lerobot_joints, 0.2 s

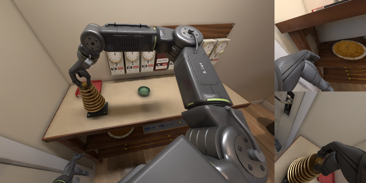R joints 114 35 -97 101 104 -57 12, 507 -23 1052, 0 0 -100, 57 82 0, 18, tips 12 23 104, 22 51 105, 4 56 105, -8 34 50, -18 33 45. L joints -28 21 -8 134 20 -59 31, 335 140 705, 1 -43 -90, -100 -5 1, 81, tips 13 10 103, 18 -89 104, 3 -89 105, -11 -90 102, -24 -88 86. Torso joints 637. Base. Head -33 44. Camera 120 -45 1311, 60 -40 -70, -55 -83 0
{"right_j1.pos": 114.3, "right_j2.pos": 35.1, "right_j3.pos": -97.2, "right_j4.pos": 101.0, "right_j5.pos": 103.8, "right_j6.pos": -56.7, "right_j7.pos": 11.7, "right_grip.pos": 22, "right_thumb_x.pos": 12.4, "right_thumb_y.pos": 23.2, "right_thumb_z.pos": 104.2, "right_index_x.pos": 21.9, "right_index_y.pos": 51.1, "right_index_z.pos": 104.9, "right_middle_x.pos": 4.3, "right_middle_y.pos": 55.5, "right_middle_z.pos": 105.5, "right_ring_x.pos": -7.9, "right_ring_y.pos": 33.6, "right_ring_z.pos": 50.1, "right_little_x.pos": -17.6, "right_little_y.pos": 33.1, "right_little_z.pos": 45.0, "left_j1.pos": -28.0, "left_j2.pos": 20.8, "left_j3.pos": -8.1, "left_j4.pos": 133.9, "left_j5.pos": 19.6, "left_j6.pos": -58.9, "left_j7.pos": 31.4, "left_grip.pos": 100, "left_thumb_x.pos": 12.6, "left_thumb_y.pos": 10.3, "left_thumb_z.pos": 103.3, "left_index_x.pos": 17.7, "left_index_y.pos": -89.0, "left_index_z.pos": 104.3, "left_middle_x.pos": 3.4, "left_middle_y.pos": -89.5, "left_middle_z.pos": 105.3, "left_ring_x.pos": -10.6, "left_ring_y.pos": -90.1, "left_ring_z.pos": 102.1, "left_little_x.pos": -23.7, "left_little_y.pos": -87.9, "left_little_z.pos": 85.7, "t1.pos": 637.1, "forward.pos": 0.0, "left.pos": 0.0, "turn_left.pos": 0.0, "pan.pos": -33.5, "tilt.pos": 44.3}

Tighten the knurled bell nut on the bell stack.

{"right_j1.pos": 118.2, "right_j2.pos": 34.4, "right_j3.pos": -101.3, "right_j4.pos": 104.1, "right_j5.pos": 97.4, "right_j6.pos": -56.0, "right_j7.pos": 27.8, "right_grip.pos": 2, "right_thumb_x.pos": 17.3, "right_thumb_y.pos": 63.0, "right_thumb_z.pos": 82.2, "right_index_x.pos": 17.0, "right_index_y.pos": 32.8, "right_index_z.pos": 96.4, "right_middle_x.pos": 3.9, "right_middle_y.pos": 33.9, "right_middle_z.pos": 94.2, "right_ring_x.pos": -7.9, "right_ring_y.pos": 34.6, "right_ring_z.pos": 48.1, "right_little_x.pos": -17.6, "right_little_y.pos": 33.1, "right_little_z.pos": 43.5, "left_j1.pos": -28.0, "left_j2.pos": 20.8, "left_j3.pos": -8.2, "left_j4.pos": 133.6, "left_j5.pos": 19.6, "left_j6.pos": -58.7, "left_j7.pos": 31.3, "left_grip.pos": 100, "left_thumb_x.pos": 12.6, "left_thumb_y.pos": 10.3, "left_thumb_z.pos": 103.3, "left_index_x.pos": 17.8, "left_index_y.pos": -89.0, "left_index_z.pos": 104.3, "left_middle_x.pos": 3.4, "left_middle_y.pos": -89.5, "left_middle_z.pos": 105.3, "left_ring_x.pos": -10.6, "left_ring_y.pos": -90.1, "left_ring_z.pos": 102.1, "left_little_x.pos": -23.7, "left_little_y.pos": -87.9, "left_little_z.pos": 85.7, "t1.pos": 638.5, "forward.pos": 0.0, "left.pos": -0.1, "turn_left.pos": 0.0, "pan.pos": -33.5, "tilt.pos": 44.3}
